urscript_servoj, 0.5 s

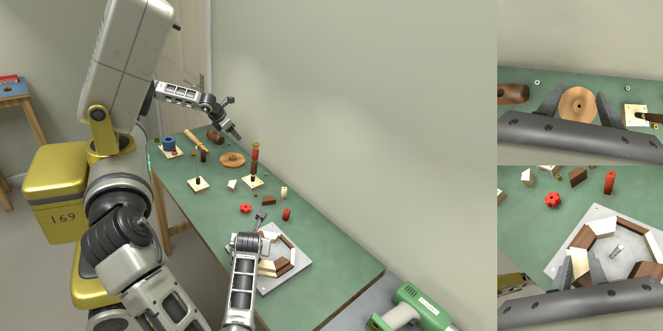R joints 37 51 -64 126 -128 53 5, 373 -66 54, 30 57 -76, 88 -47 0, 27. L joints 74 89 -86 109 -118 48 41, 471 462 135, 60 10 -79, 17 -99 0, 58. Torso joints 460. Base. Camera 134 -601 780, 29 75 -59, 95 -32 7
servoj([0.6498, 0.8893, -1.1153, 2.1940, -2.2384, 0.9290, 0.0850]) # right
rq_move(193) # right
servoj([1.2955, 1.5551, -1.5031, 1.9020, -2.0656, 0.8357, 0.7196]) # left
rq_move(121) # left
set_torso([0.460])
set_base([0.000, 0.000, 0.0000])

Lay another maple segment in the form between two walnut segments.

servoj([0.6311, 0.8819, -1.1244, 2.1767, -2.2601, 0.9097, 0.0789]) # right
rq_move(221) # right
set_base([0.000, 0.000, -0.0001])
